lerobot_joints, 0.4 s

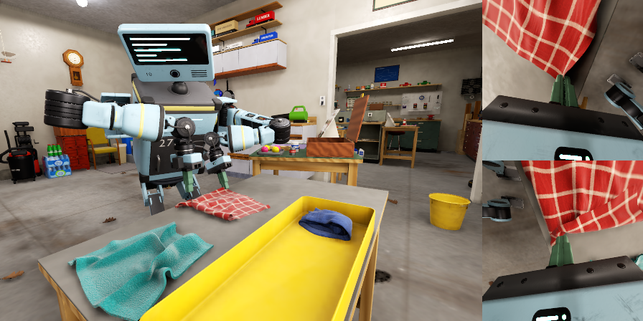R joints 128 30 -102 121 83 -78 -18, 423 -84 68, 7 2 -100, 93 35 7, 0. L joints 112 25 -108 144 45 -101 51, 338 106 18, 42 6 -91, -84 -35 -41, 2. Torso joints 295. Base. Camera 1165 -348 302, -83 54 -18, 55 84 -2
{"right_j1.pos": 127.9, "right_j2.pos": 29.6, "right_j3.pos": -102.4, "right_j4.pos": 121.1, "right_j5.pos": 83.3, "right_j6.pos": -78.0, "right_j7.pos": -18.5, "right_grip.pos": 0, "left_j1.pos": 111.8, "left_j2.pos": 25.4, "left_j3.pos": -108.4, "left_j4.pos": 143.8, "left_j5.pos": 44.6, "left_j6.pos": -101.2, "left_j7.pos": 51.0, "left_grip.pos": 2, "t1.pos": 295.3, "forward.pos": 0.0, "left.pos": 0.0, "turn_left.pos": 0.0}

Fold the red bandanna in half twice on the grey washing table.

{"right_j1.pos": 127.9, "right_j2.pos": 29.7, "right_j3.pos": -102.4, "right_j4.pos": 121.1, "right_j5.pos": 83.2, "right_j6.pos": -78.0, "right_j7.pos": -18.4, "right_grip.pos": 0, "left_j1.pos": 111.7, "left_j2.pos": 26.8, "left_j3.pos": -107.0, "left_j4.pos": 143.8, "left_j5.pos": 46.6, "left_j6.pos": -99.1, "left_j7.pos": 49.7, "left_grip.pos": 12, "t1.pos": 295.3, "forward.pos": 0.0, "left.pos": 0.1, "turn_left.pos": 0.0}
